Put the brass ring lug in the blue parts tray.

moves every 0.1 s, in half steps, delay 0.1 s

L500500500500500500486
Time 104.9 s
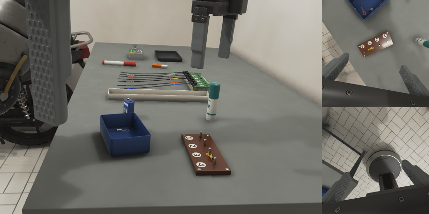C521 R476520281500600500449500414110e400460272 L523530389500600500552500586110e465466414

L501504498500502500500
L501508496498508499475
L504520491497516498500e496502512
L506532485495526496485e494504515
L509544482494532495500e499510522
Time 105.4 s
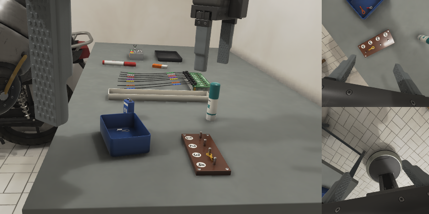C521 R476520281500600500449500414110e400460272 L524533388501600498559501581068e465467416

L508550479491538496485
L510552480491538496500
L510554480491540496485
L509554482492540494500
L506556482490540493485
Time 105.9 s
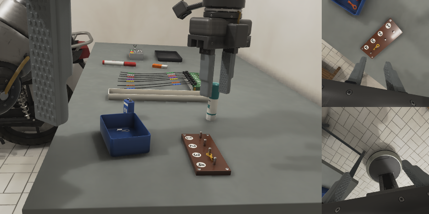C521 R476520281500600500449500414110e400460272 L526544383503600492580503561038e467471421

L504556485490540493500
L504556488492540494500
L504556491492540494500
L503556490492540494500
L500550493492534497500
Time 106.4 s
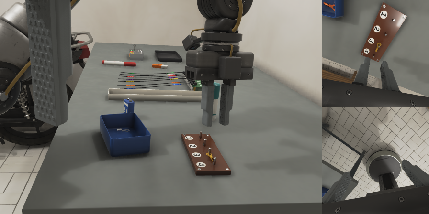C521 R476520281500600500449500414110e400460272 L527558380504599484595501531024e472479429

L501540496495528496500
L500528497497520498500
L500518497497512498500
hold
L499504502
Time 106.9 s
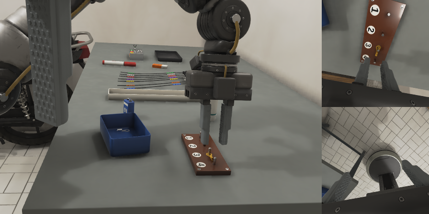C521 R476520281500600500449500414110e400460272 L527566379502598480599500513024e475485432

hold
L500502500
hold
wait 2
L500512500500500500491
L501524498
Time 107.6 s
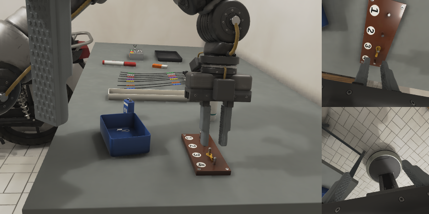C521 R476520281500600500449500414110e400460272 L527566379502598479599500513024e475485433

L501534498
L501532498
L500524500
L499516502
hold
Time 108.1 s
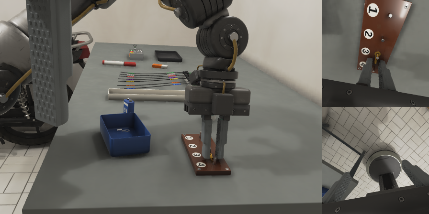C521 R476520281500600500449500414110e400460272 L527573379502598479599500513015e478488433

L500502500
hold
L500498500500498500485
hold
L500500500
hold
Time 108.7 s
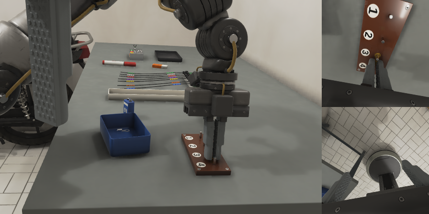C521 R476520281500600500449500414110e400460272 L527573379502598479599500514005e478489434

hold
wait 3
L498490499
L498478499
L500462500501502498500
L494454501500504500500
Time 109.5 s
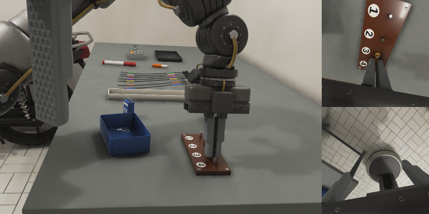C521 R476520281500600500449500414110e400460272 L527570379503598479599500514005e477487433

L474442508500516500500
L448438516500528500500
L419452529500540500500
L395472537500544500500
L386492543500544503500
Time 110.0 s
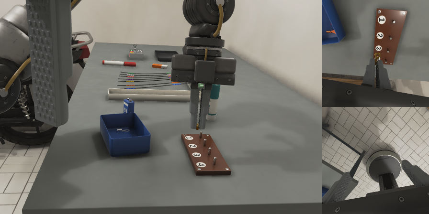C521 R476520281500600500449500414110e400460272 L517559383499598479600499494005e468483436

L383498543500544503500
L383502543500544503500
L387506541502544501500
L404518536502540501500
L428528526502530501500
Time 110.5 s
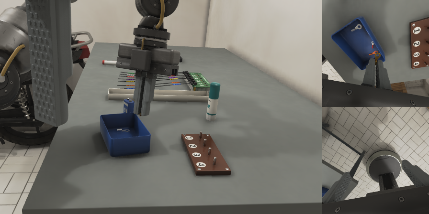C521 R476520281500600500449500414110e400460272 L490559393492598481592499460005e450487451

L459528515500518503500
L482522507502510501500
hold
L498504499
hold
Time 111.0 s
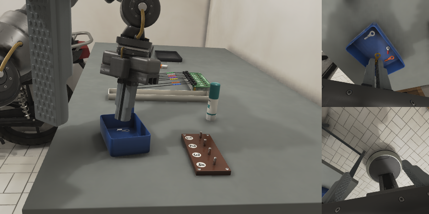C521 R476520281500600500449500414110e400460272 L483564396490598483586500449005e446491455

hold
hold
L501512498
L501524498
L500538500
L500542500
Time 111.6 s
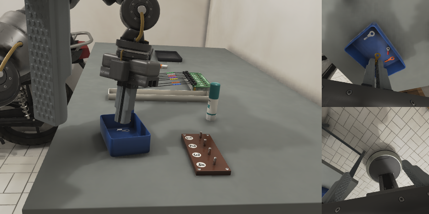C521 R476520281500600500449500414110e400460272 L482566395489598483586500449005e447493456

L500540500
L500532500
L500520500
L500512500
hold
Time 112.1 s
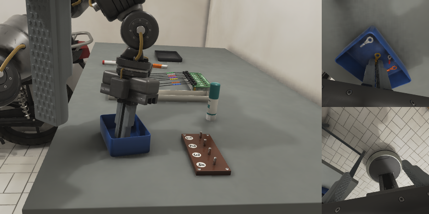C521 R476520281500600500449500414110e400460272 L483574395489598482586500449005e451498458

hold
hold
L500500500500500500511
hold
hold
hold
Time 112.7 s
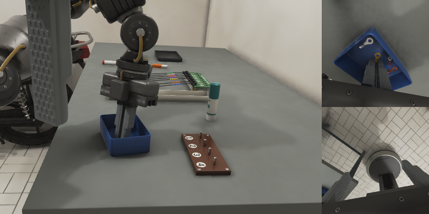C521 R476520281500600500449500414110e400460272 L483575396490598483586500449016e452498458

L500498500
L498484499
L498466499
L498436499
L500410500
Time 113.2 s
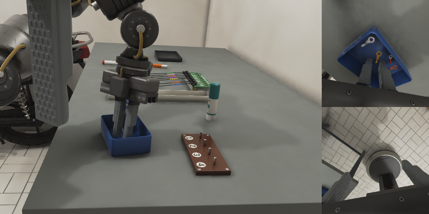C521 R476520282500600500449500414110e400460272 L483572395489598483586500449016e450497457

L500392500
L498392499499500502518
L500414497
L501440498
L500472500
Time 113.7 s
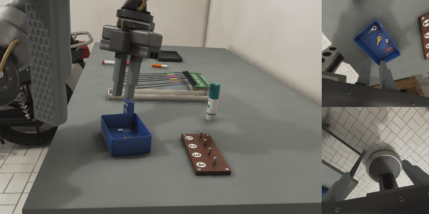C521 R476520281500600500449500414110e400460272 L482550395489598482586500449025e440483451

hold
hold
L500500500
hold
hold
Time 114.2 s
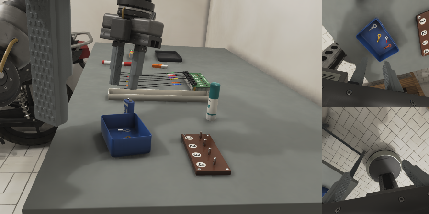C521 R476520281500600500449500414110e400460272 L483546395489598482586500449034e438481449

hold
hold
hold
hold
hold
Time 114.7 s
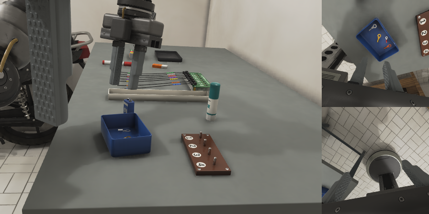C521 R476520281500600500449500414110e400460272 L483546395489598482586500449034e438481449

done
